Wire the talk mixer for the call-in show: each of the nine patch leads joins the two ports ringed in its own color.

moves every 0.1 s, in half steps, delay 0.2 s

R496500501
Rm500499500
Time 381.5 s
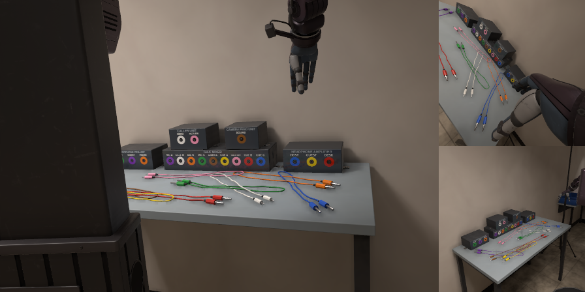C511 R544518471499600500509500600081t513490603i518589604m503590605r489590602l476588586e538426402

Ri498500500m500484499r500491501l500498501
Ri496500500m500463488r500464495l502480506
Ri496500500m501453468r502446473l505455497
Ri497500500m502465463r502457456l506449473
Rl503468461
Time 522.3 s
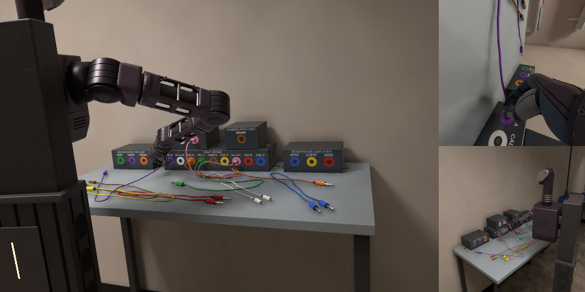C511 R437585598527563573406500535001t513529604i514548606m506536563r492533555l482533550e493529519

Rt500505499i501493498m500500499r500501499
Rt501512496i502487495m500500497r500500498l500500498
Rt502518493i503481492r500500497
R501500504t502513495i503486494m500500497l501500498
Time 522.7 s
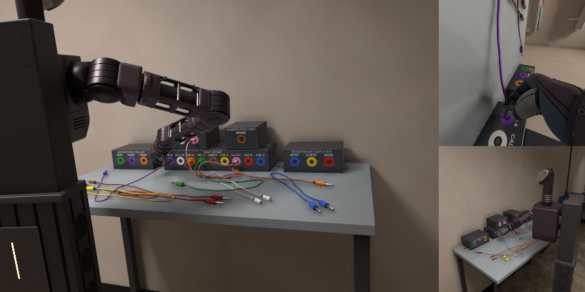C511 R437585598527563573406500535000t513531604i514545605m506536561r492534554l482533549e493529519

R504502509t501506498i501493497m500500497r500500498l501500498
R509504516t501500500i499497499r500500498
R512506523m500500498r500501498l500500498
R516506531l500501499
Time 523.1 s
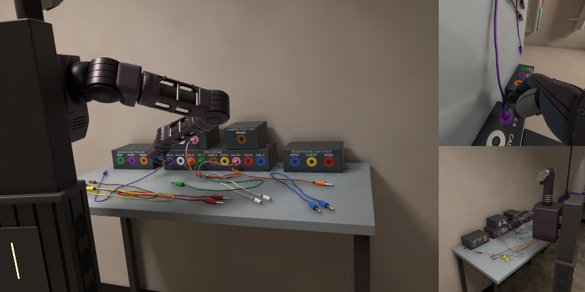C511 R437585599526563573406500534000t513536602i515543604m506536558r492533552l483533547e493529519

R516508535
R518510541
R521512544t497501500i501493497
R520516543t495499501
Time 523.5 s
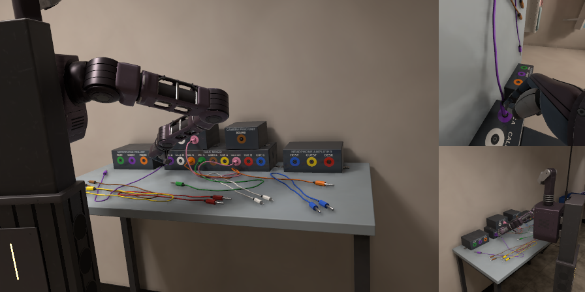C511 R438583600526563573406500534000t519537601i514545605m506536557r492534550l482534546e492528520

R508516521
R504514499t500499500i500499499m500500502r499500501l500500501
R502514496t500493502i499508501r500500503l500499502
R498514491t501488502i499513501r500499504l500498503
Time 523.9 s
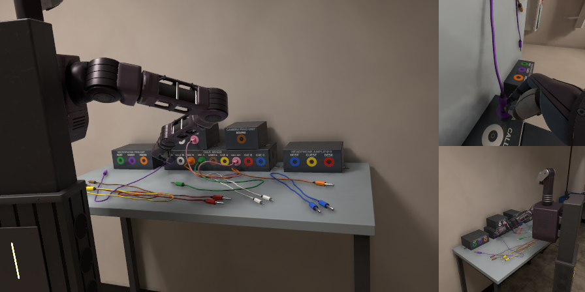C511 R439584605526563573406500534000t512533603i514544604m506536557r492534551l482534546e492528522

R495512486t501488502i499512501m500500502r500500504
R490504487i500508500r500500502l500500501
R490498487t500497500i500503500m499500502r500500501l500500501
Rm499500502
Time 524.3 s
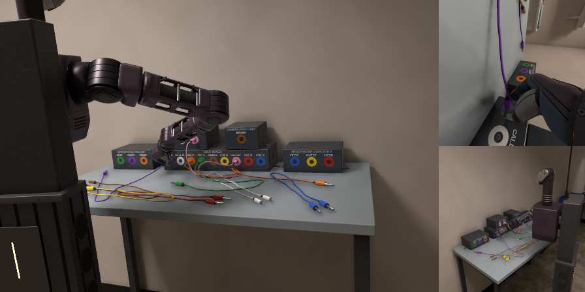C511 R439586602527563573406500535014t513521605i513559606m506536560r492534555l482532549e492529520

Ri500499500l500500501
R497500500m500500502
hold
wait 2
R496498495
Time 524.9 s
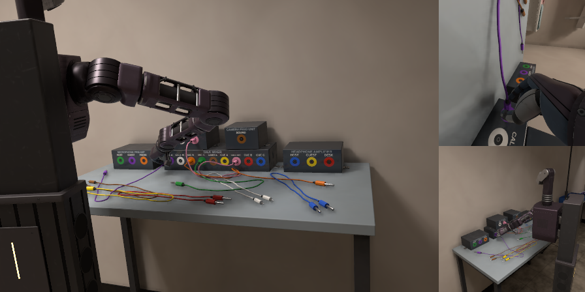C511 R438586601527563573406500535014t513520605i513558606m505536562r492534555l482532550e492529520

R496498491502502499500t500501500
R495500486
R493500488
R494500489
hold
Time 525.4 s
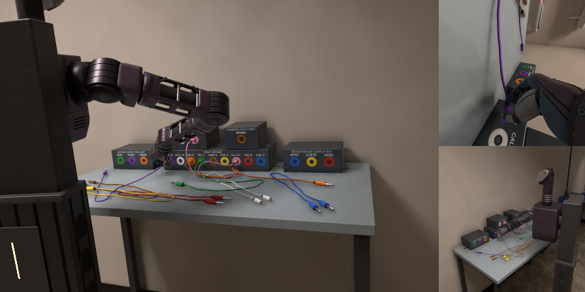C511 R438586600528563573407500535013t513521605i513558606m505536563r492534555l482532550e492530519

hold
hold
Rt500505500i500495500
hold
Rt500505500i500494500
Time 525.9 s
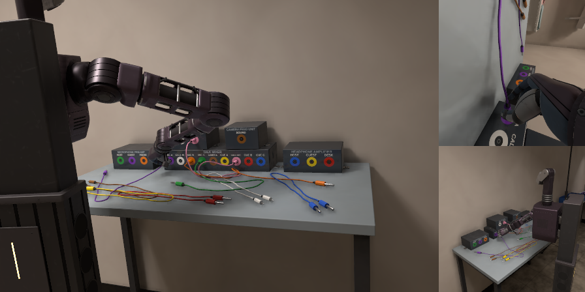C511 R437586599528563573407500536013t513522605i513558606m505536563r492534555l482532550e492530518

Rt500505500i500494500
Rt500504500i500494500
Ri500496500
Rt500506498i501493498m500500499
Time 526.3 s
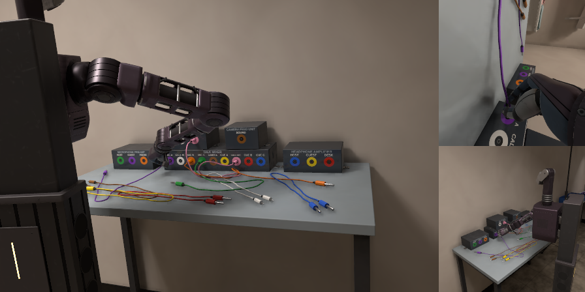C511 R437586599528563573407500535003t513528605i513551606m505536563r492534555l482532550e492530518

Rt500508497i501491497m500500498r500500498l500501498
R500498503m500500497l501500498
R502498506t500507498i501492497m500500497r500500497l501500498
R504498512t500508498m500500497l501500498
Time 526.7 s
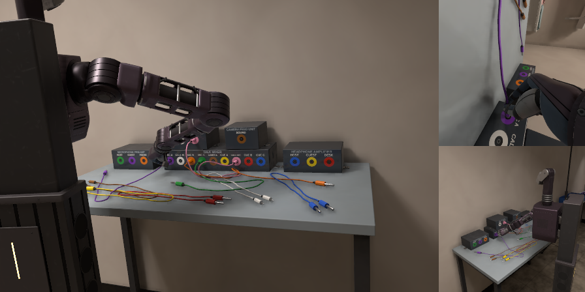C511 R437586599528563573406500535000t513531604i514546605m505536561r492534554l482533548e492530519

R508500517t501510497i502491496m500500497r500500498
R510500523t501512496i502490496r500500498l500500498
R513500528t500513496i502489496m500500497r500500498l500500498
R515500534t500514495i502488495r500500498
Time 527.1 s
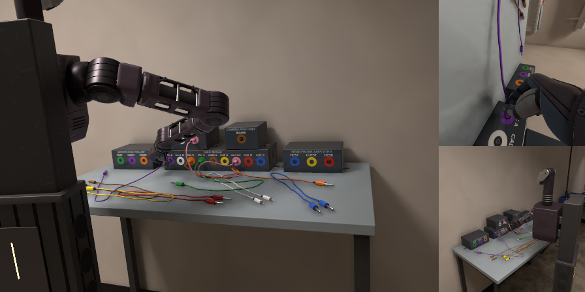C511 R437585600527563573406500535000t515531604i515545605m505536557r492534551l483533546e492530519

R520502537t499514494i501486494m500500498r500501498l500501498
R523504540t499515494i501485494m500501498
R516506531t500516494i502484493
R518504527t500518493r499501499l500501499
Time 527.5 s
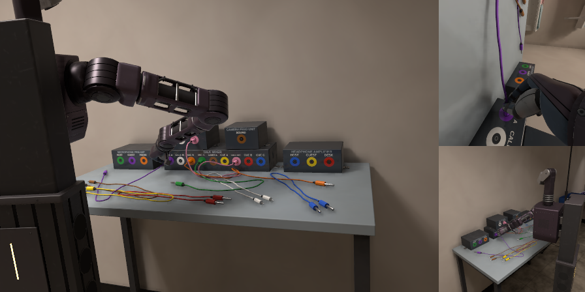C511 R438585602526563573406499534000t515531604i514545604m505537555r492534549l482534544e492529521

hold
Rt500516494i503486494m500500499r500501499
Rt500515494i503487494r500501499
hold
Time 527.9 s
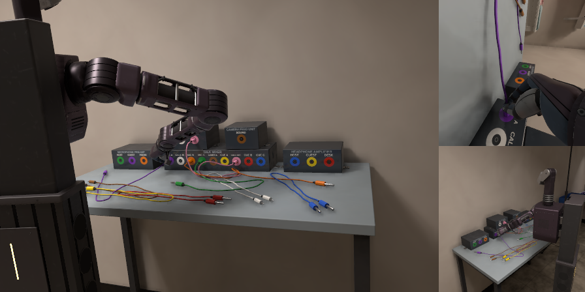C511 R438585602526563573406500534000t515531604i514545605m505538553r491535548l482535543e492529521

Rt498514495i500488495
Rt496516494i495485493
Rt496516494i497483492
Ri500482492
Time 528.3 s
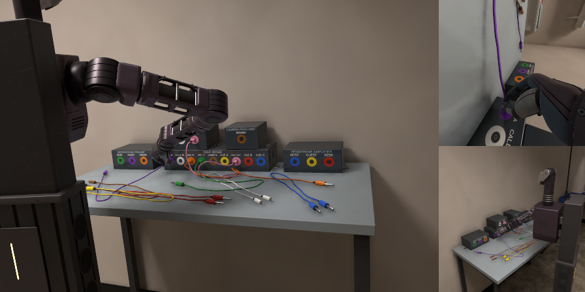C511 R439585602526564573406500535000t516533603i517546605m505537553r492536547l482535543e492529521

hold
R514502525t500510496i501489495m500500502r500500501l500500501
R511502522t498498500i499502499m500499506r500498503l500499503
R508504517t498489501i498511500m500499507r500498507l500499504
R504502512t497487502i498512501m500500505
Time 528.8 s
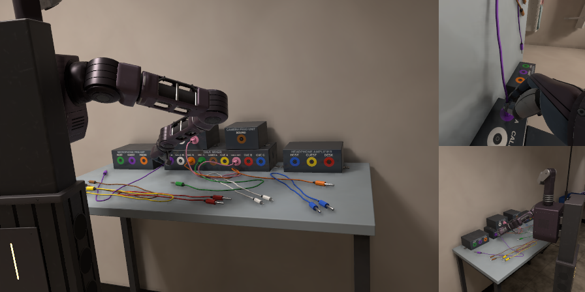C511 R439585602526564573406500534000t515533603i515546605m505537554r492536548l482535544e492529521

R501502504t497487501i497513501m500500504
R495502496t498494501i497510501m500500502r500500502l500500501e502498499
R490500487t500499500i499502500m500500502l500500501
R492498489i500498500l500500501
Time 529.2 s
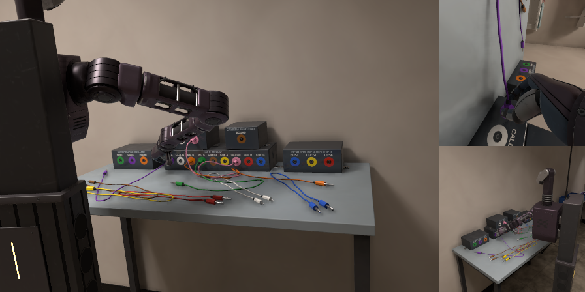C511 R439586603528563573406500535015t512520605i513559605m505536561r492534554l482534547e492529521

Rt501502500l500500501
Rl501499502
hold
hold
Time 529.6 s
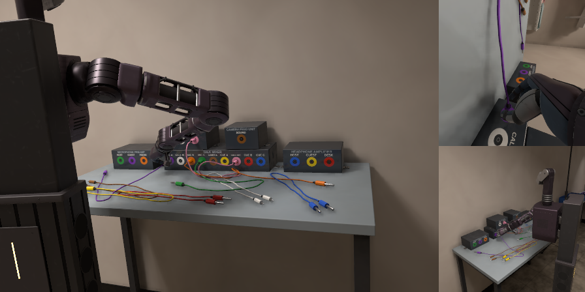C511 R438586602528563573407500536014t513521605i512559605m505536562r492534555l482533549e492529520

hold
R496490491t500499500
R491482484
R476472481500496500500
R457470482500492500500
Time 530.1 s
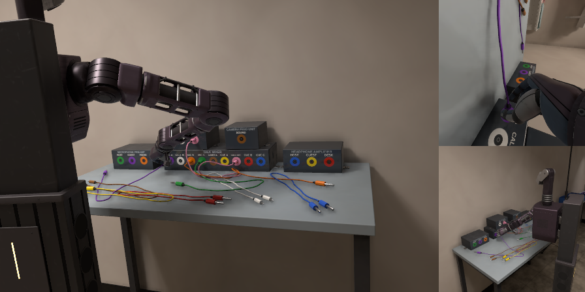C511 R438585601528563573407500536014t513521605i512558605m505536562r492534555l482533550e492528520

R432474496500486500500
R410486510500480500500
R397494520500476500500
R392496523500474500500
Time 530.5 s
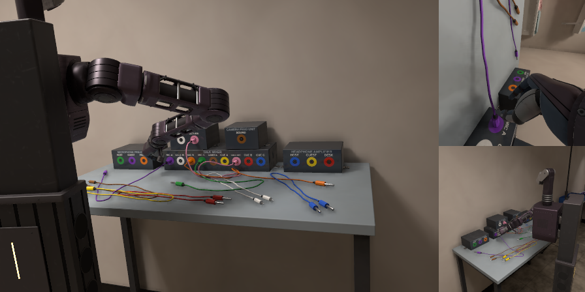C511 R428580599522563575404500529014t513520605i512558605m505536562r492534555l482533550e490528525

R391498525500472500500e445498574
R391498525500472500500e438494574
R390500523500474500500e433494570
R390500523500474500500
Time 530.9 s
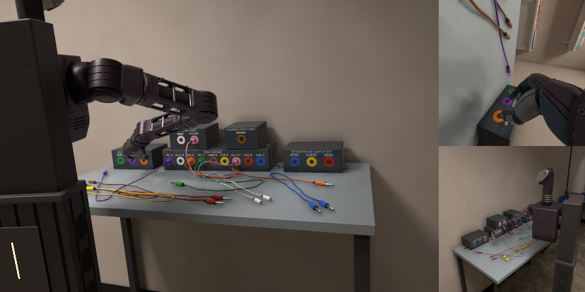C511 R403579604506563578400500508014t513520605i512558605m505536562r492534555l482533550e478529540

R394504525500474500500
R402506523500476500500
R425508516500482500500
R452506509500488500500
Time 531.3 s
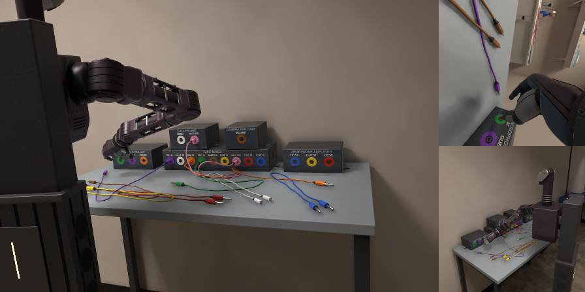C511 R383580609494563578400500492015t513520605i512558605m505536562r492534555l482533550e463527553

R477502502
R492500499500496500500
hold
hold
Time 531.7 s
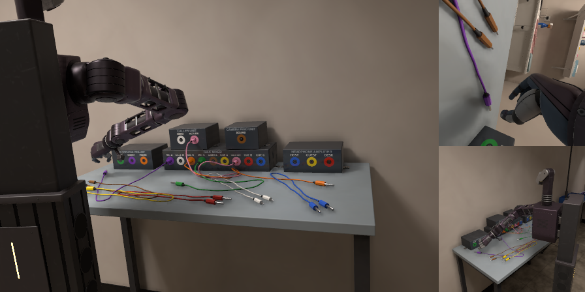C511 R374581611488563577401500485015t513520605i512558605m505536562r492534555l482533550e458526556

hold
R498510501
R497520502
R495536506
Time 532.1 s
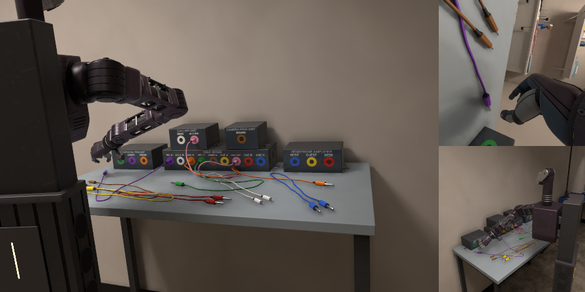C511 R374582611488563577401500484015t513520605i512558605m505536562r492534555l482533550e457526556

R494546509
R496544508500498500500
R498536504
R497522500
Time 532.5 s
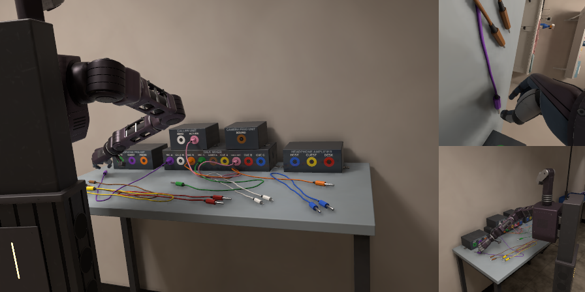C511 R374590613487563577401500483015t513520605i512558605m505536562r492534555l482533550e454532555

R499514498
R499506498
hold
hold
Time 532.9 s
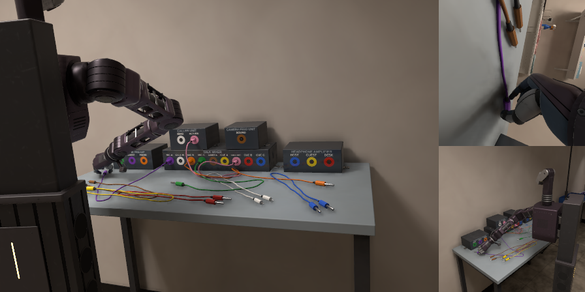C511 R374594613487563577401500483015t513520605i512558605m505536562r492534555l482533550e453535555

Rt500506500i500494500
Ri501490500
Rt500506500i501495500
Rt500505500i501495500
Rt500504499i500495499
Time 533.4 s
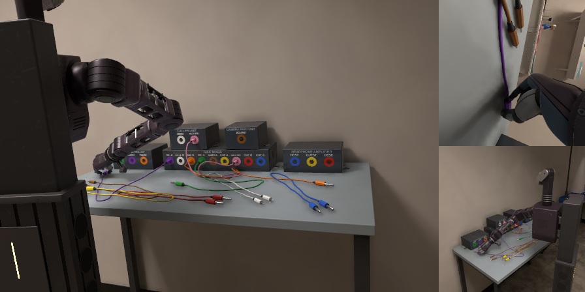C511 R374594613487563577401500483007t513525605i513552606m505537562r492534555l482533550e453535555

Rt501512496i502486495m500500498r500500498l500500499
Rt502521491i504479490m500500497l500500498
Rt502523490i504478489r500500497
Rt502524490i504478490m500500497l501500498
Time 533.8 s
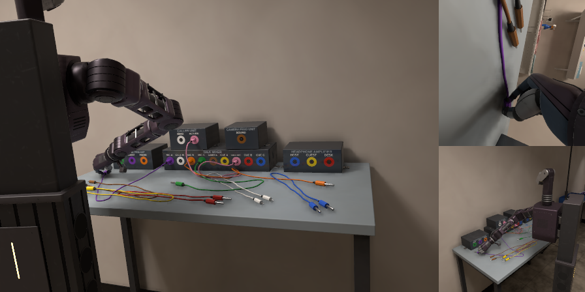C511 R374594613487563577401500483003t513527604i513549605m505537561r492534554l482533549e453535555

R497494500t503523491r500500498l501501498
R497488500m500500497r500500498
R499474498r500500498l500500498
R499462498
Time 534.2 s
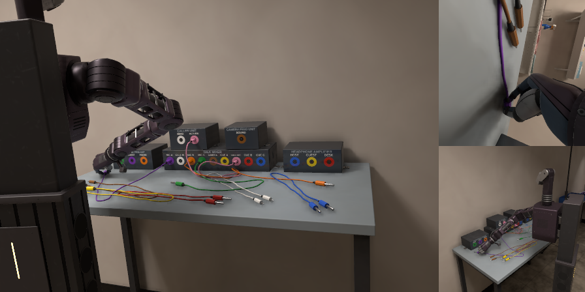C511 R374593613487563577401500483002t512528604i514549605m505537558r492534552l483533547e453534555

R499462498m500500498r500500498l500500498
R496470498
R496484498
Rt505523491m500500498r500501498l500501499
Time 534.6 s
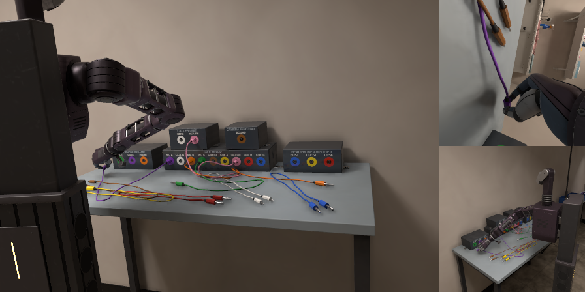C511 R374587613487563577401500483002t512528604i514549605m505537555r492533550l482533545e455529556

R499498498
hold
hold
hold
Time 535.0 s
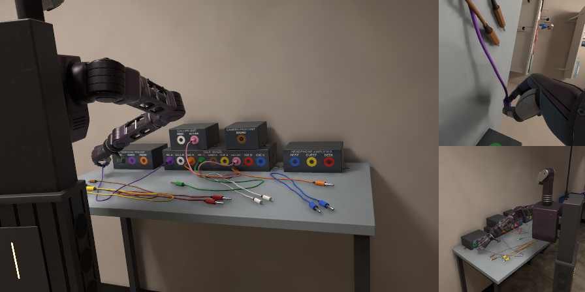C511 R374585613487563577401500483002t513528604i514549605m505537553r492534548l482534543e455528556

Rt504522491i503479490m500501499r499501499l500501499
R500498497500502500500
R506494498500508500500
R512486496500516500500
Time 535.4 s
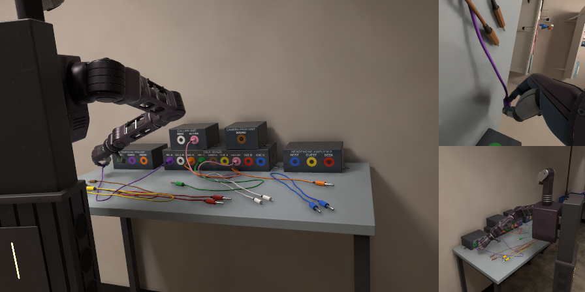C511 R374585613487563577401500483003t513528604i514549605m505537553r492535547l482535543e456528556

R519476496500524500500
R526474495500530500500
R534478495498534501500
R538484494498536501500
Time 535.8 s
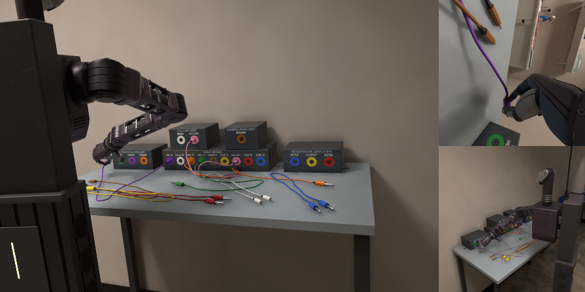C511 R377582613497563577400500496003t514528604i514549605m505538552r491535547l482535542e459531554

R542494493500536500500
R542502493500534500500
R539510496500532500500e508522484
R533516500500528500500
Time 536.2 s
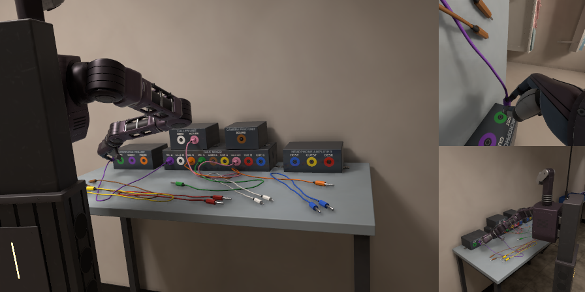C511 R386580611515564575402499521003t514528604i514549605m505538552r491535547l482535542e463536549

R524522505500520500500
R513524508500510500500
R506520508502504499500
R501512504
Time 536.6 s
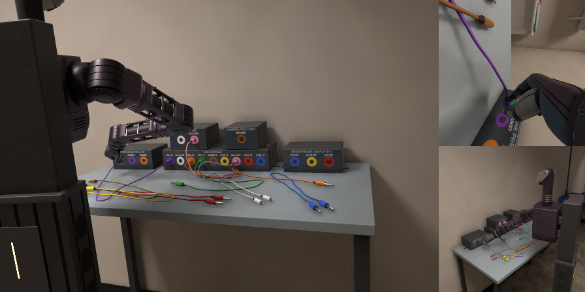C511 R393583612528564571407499537003t514528604i514549605m505538552r491535547l482535542e463540547

R498504501
hold
hold
hold
